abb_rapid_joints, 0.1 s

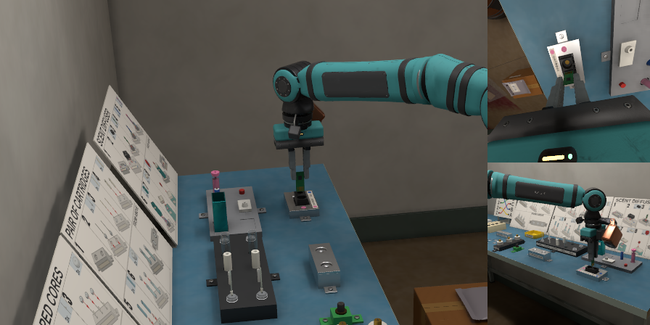R joints 38 21 79 0 80 39, 691 -497 88, 0 0 -100, 98 22 0, 19. Camera 541 1270 818, 15 -92 -37, -99 -13 -6
MoveAbsJ [38.3,20.5,78.9,0.0,80.3,39.2], vmax, fine, tool0;
g_MoveTo 19.2;

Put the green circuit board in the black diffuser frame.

MoveAbsJ [38.3,20.6,79.1,0.0,80.1,38.9], vmax, fine, tool0;
g_MoveTo 16.4;
